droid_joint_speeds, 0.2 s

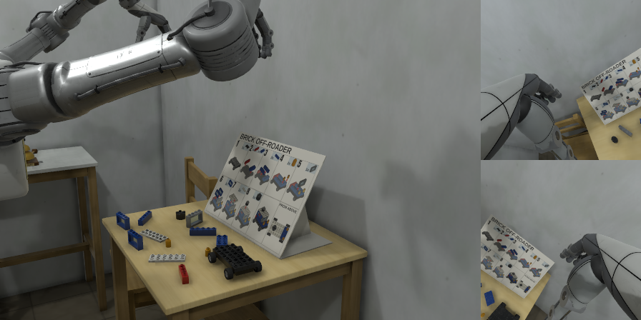R joints 90 66 -39 95 -102 103 -135, 594 -213 539, 0 -1 -100, 100 0 0, 104, tips 9 -10 133, 25 112 135, 7 113 135, -11 113 131. L joints 98 69 -52 122 87 -98 74, 574 195 536, 0 -1 -100, -100 0 0, 104, tips 9 10 133, 25 -112 135, 6 -113 135, -11 -113 131. Torso joints 711. Base. Camera -62 -1114 566, 57 78 -25, 81 -59 0

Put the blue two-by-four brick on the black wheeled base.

[0.02, -0.02, -0.01, 0.00, -0.01, 0.01, 0.01, 0.00, 0.000, 0.000, 0.000, 0.000, 0.000, 0.000, 0.000, 0.000, 0.000, 0.000, 0.000, 0.000, -0.01, 0.02, 0.01, 0.01, 0.00, 0.01, -0.01, 0.00, 0.000, 0.000, 0.000, 0.000, 0.000, 0.000, 0.000, 0.000, 0.000, 0.000, 0.000, 0.000, 0.000, 0.023, -0.212, 0.00]
